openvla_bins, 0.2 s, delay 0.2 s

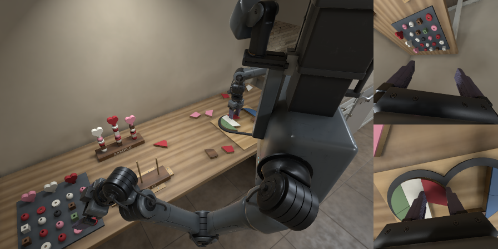R 314 -61 1415, 2 77 64, 84 -36 41, 46. L -310 254 647, -69 50 53, -1 73 -69, 94. Base. Camera 903, -1 -77 -64

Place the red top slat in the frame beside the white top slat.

128 128 128 128 128 128 166 128 128 128 128 128 128 255 128 128 128
